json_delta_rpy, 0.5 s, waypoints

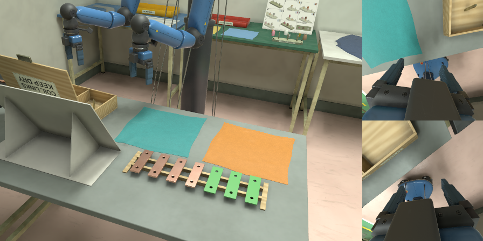R 544 -201 133, 0 0 -100, 0 -100 0, 94. L 457 197 148, 0 0 -100, 0 -100 0, 94. Base. Camera 1222 1160 672, -63 -59 -51, -70 71 5

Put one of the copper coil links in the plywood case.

{"right": {"position": {"x": -7.1, "y": -29.4, "z": 3.3}}, "left": {"position": {"x": 23.5, "y": 11.8, "z": -20.6}, "rotation": {"roll": 0.0, "pitch": 0.0, "yaw": 4.7}, "grip": 0.57}}
